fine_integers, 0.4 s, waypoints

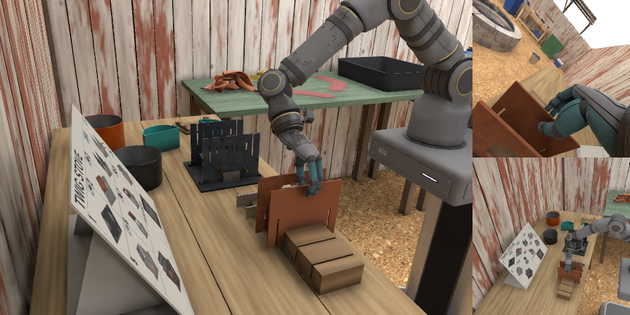R 498 110 135, 0 18 -98, 0 98 18, 20, tips 13 23 104, 18 55 105, 3 56 105. Base. Camera 880 679 497, -34 -85 -41, -93 36 3
49764,10990,13547,79,-31254,-2847,2032,1268,2257,10443,1782,5536,10502,326,5563,10499,0,0,0

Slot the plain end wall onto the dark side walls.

49764,10990,12947,77,-31268,-2839,2022,1291,2297,10371,1787,5398,10493,323,5597,10493,32,-74,0
